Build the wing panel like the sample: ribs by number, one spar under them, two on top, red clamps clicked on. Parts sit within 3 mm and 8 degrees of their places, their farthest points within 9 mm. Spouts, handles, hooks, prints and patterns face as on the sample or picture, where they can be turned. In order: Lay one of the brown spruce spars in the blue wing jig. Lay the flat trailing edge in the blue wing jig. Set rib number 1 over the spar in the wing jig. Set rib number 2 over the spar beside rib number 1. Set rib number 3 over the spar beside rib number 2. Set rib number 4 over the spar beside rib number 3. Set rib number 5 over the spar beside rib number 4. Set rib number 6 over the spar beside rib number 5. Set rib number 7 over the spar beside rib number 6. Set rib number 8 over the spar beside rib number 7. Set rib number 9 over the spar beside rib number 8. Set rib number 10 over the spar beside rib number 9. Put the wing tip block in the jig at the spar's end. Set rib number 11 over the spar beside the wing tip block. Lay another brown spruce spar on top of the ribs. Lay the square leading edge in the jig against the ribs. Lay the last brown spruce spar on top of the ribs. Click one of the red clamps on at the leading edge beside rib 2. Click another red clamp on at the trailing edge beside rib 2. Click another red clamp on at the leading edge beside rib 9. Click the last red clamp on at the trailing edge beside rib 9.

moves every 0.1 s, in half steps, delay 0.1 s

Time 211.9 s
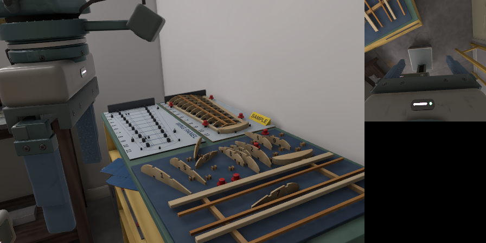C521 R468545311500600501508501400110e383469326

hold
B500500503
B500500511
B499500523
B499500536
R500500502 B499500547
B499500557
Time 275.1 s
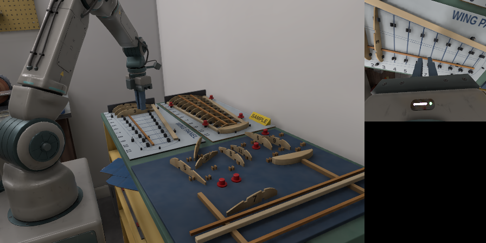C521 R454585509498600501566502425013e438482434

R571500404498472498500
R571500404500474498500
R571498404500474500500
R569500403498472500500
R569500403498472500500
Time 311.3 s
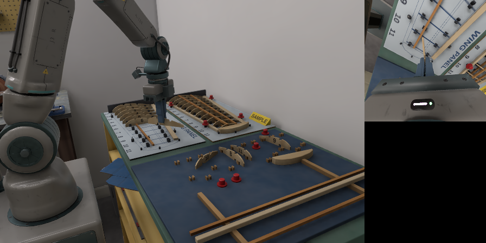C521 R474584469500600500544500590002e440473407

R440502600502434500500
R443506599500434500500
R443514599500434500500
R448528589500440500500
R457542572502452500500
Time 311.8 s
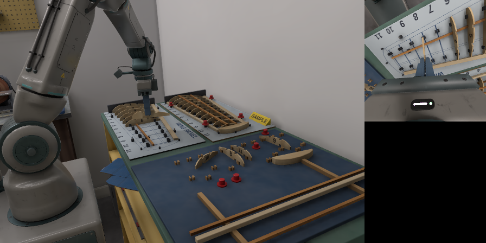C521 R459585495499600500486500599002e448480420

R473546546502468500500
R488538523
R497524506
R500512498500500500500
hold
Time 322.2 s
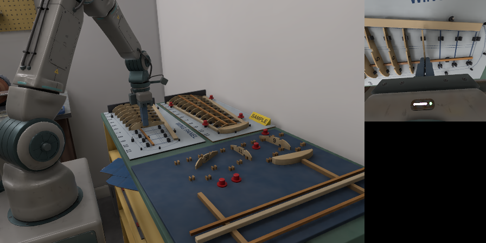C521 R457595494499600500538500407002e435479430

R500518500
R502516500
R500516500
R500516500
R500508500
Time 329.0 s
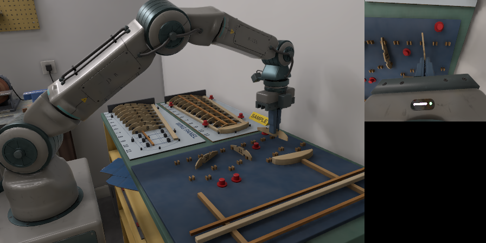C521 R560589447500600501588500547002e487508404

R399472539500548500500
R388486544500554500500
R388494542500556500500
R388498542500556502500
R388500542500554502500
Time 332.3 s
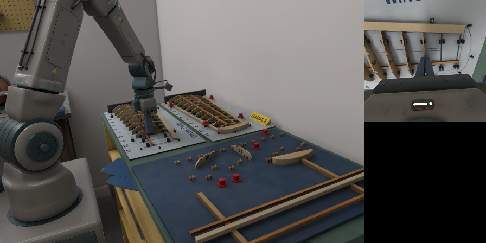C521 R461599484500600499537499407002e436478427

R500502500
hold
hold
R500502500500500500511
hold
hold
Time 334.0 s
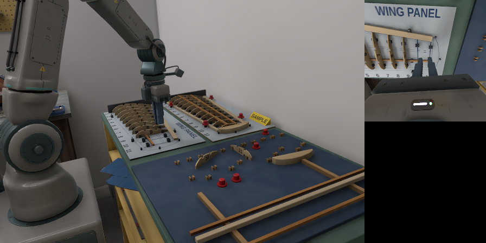C521 R475585467500600500551500414013e432472412

R571500406500476500500
R571500406500476500500
R571500406500478500500
R573504408500476500500
R570506410498476500500
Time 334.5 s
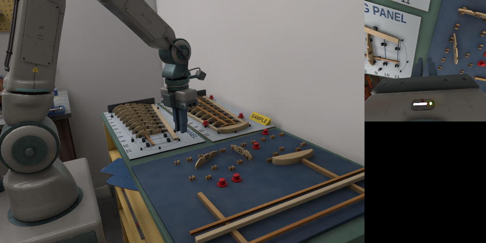C521 R491585445500600501565501424013e435471404

R565512417498478500500
R555518427500482500500
R538522449500488500500
R520520473500494500500
R507514493
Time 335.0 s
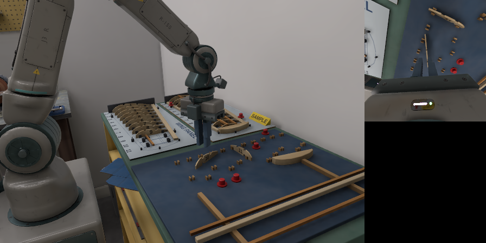C521 R507589425499600501578501437013e443473400

R502508498
hold
hold
hold
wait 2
R500516500
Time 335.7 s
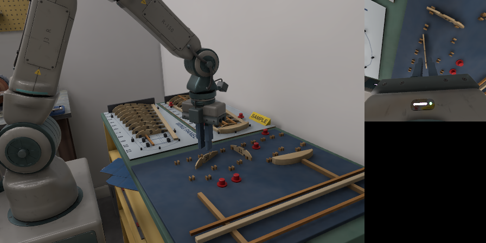C521 R507590425499600501578501437013e445474400

R500534500
R500538500
R500528500
R498518500
R500510500
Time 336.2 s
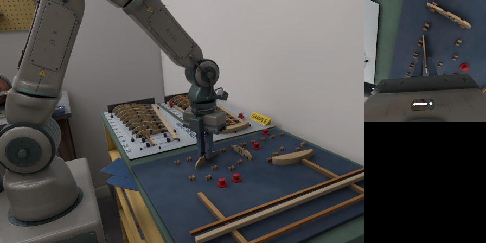C521 R507597425499600501578501437013e449476401

R500504500
hold
hold
R500500500500500500487
hold
R500500500
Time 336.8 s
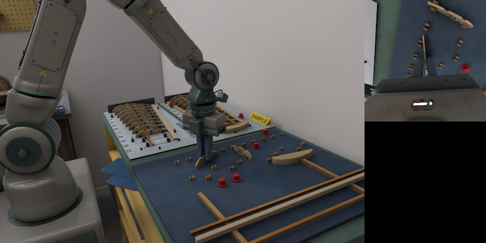C521 R507598425499600501578501437012e450476402

hold
R500494500
R500482500
R495464505
R488444512500504500500
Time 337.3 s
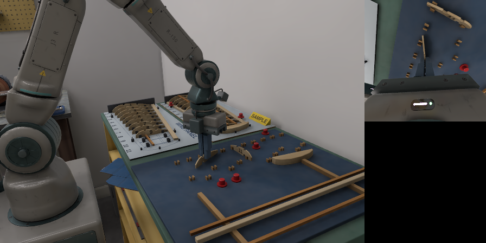C521 R507597425499600501578501437002e449476401

R471440532500510500500
R451450557500518500500
R436470577500522500500
R431484585500524500500
R429492584500524500500
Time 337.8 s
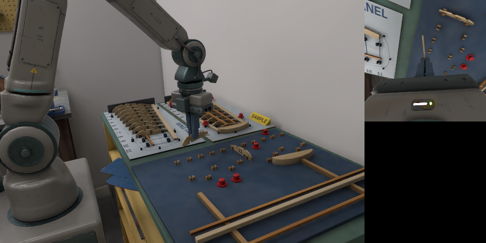C521 R498585435500600500571500429002e437471402

R429498584500526502500
R428502586500526502500
R428504586500526500500
R429508584502524500500
R429516582502524500500
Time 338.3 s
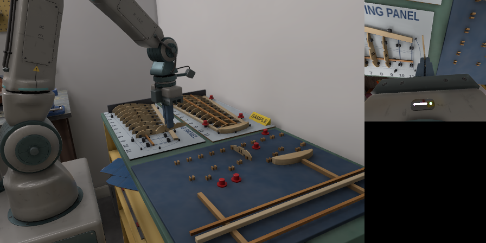C521 R480584457500600499553500415002e432471407

R438530574502522500500
R453544558500518500500
R471544534500512500500
R490534515
R497520504
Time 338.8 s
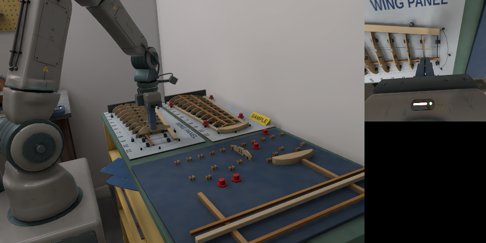C521 R466592473500600499538499408002e433474417

R500512498
hold
hold
hold
hold
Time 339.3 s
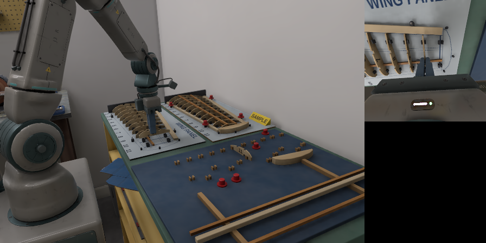C521 R466595473500600500538500407002e435474418

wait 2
R500508500
R500516502498502500500
R500520500
R500518500
R500518500
R500518500
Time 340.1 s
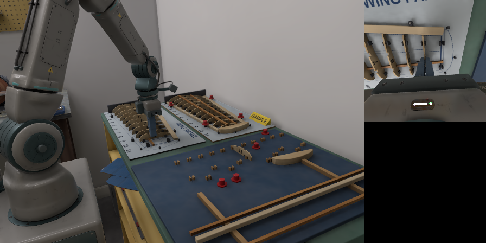C521 R466598473500600499537499407002e436476421

R500508500
R500502500
hold
hold
R500502500500500500538
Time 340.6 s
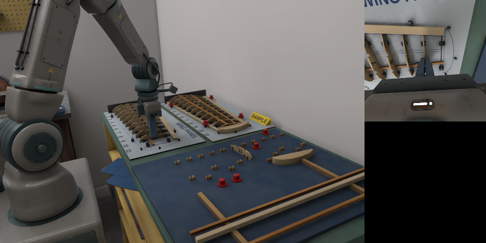C521 R466599473500600499537499407002e436476421

hold
hold
hold
R500496500
R500486500
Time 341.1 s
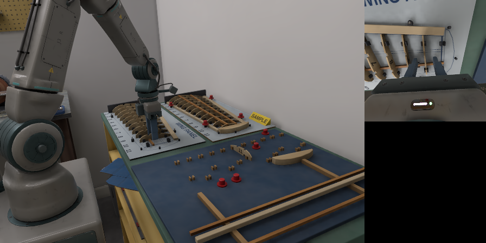C521 R466599473500600499537499407040e437476421

R502474498
R513454492
R527442484
R553446470500502500500
R578460455
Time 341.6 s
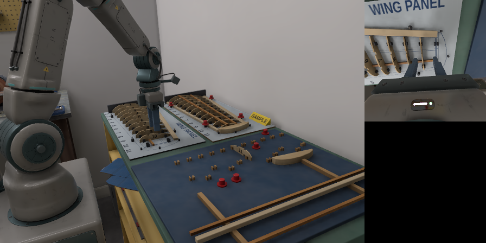C521 R469590471500600499537499407040e434473416

R595478446500504502500
R599488444500504500500
R597496444500504500500
R597498446
R597500446500502500500
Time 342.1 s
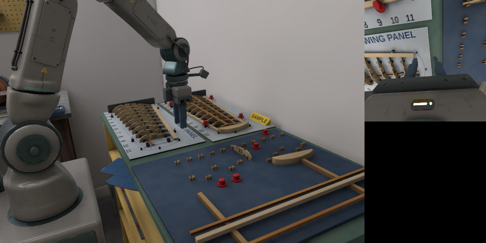C521 R493585458499600499534500406040e439474412

R597500444500504500500
R597500444
R597500444500504498500
R599500446
R597500446500504500500e559528483
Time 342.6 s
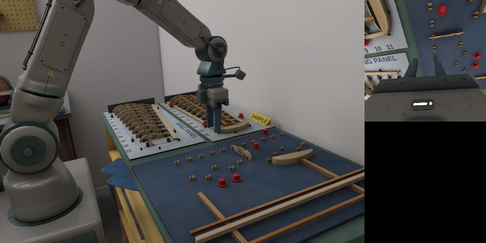C521 R518585444499600500531500405040e451478410

R597500446
R597500444500504500500
R597500446
R597500446500504498500
R597504446
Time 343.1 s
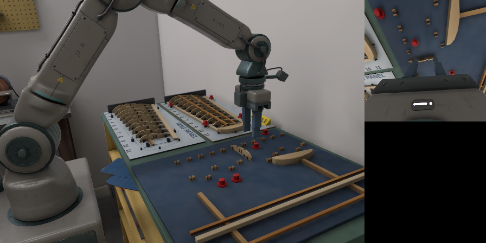C521 R543585431499600500529500404040e467487406

R595508446500504498500
R584514452
R569518460500502500500
R544520474
R524518487
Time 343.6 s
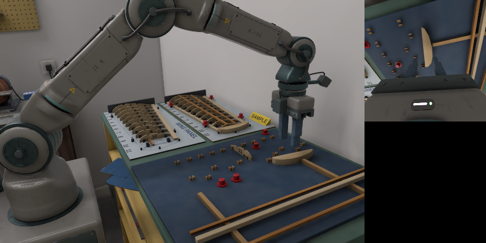C521 R564588419499600500527501404040e482500402

R509512497
R502506500
hold
hold
hold
hold
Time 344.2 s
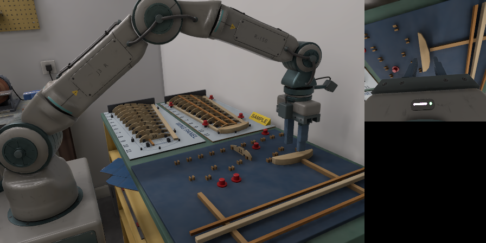C521 R566591418499600500527501404040e484504402

hold
R500520500
R500538500
R500542500
R498530500
R498518500
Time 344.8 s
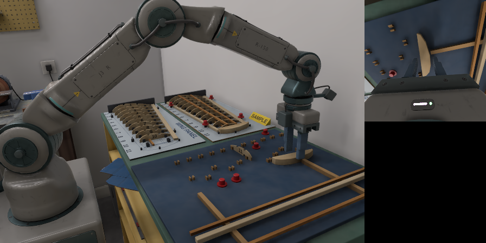C521 R566597418499600500527501404040e486505402

R500512498
hold
hold
hold
R500498502500500500460
hold
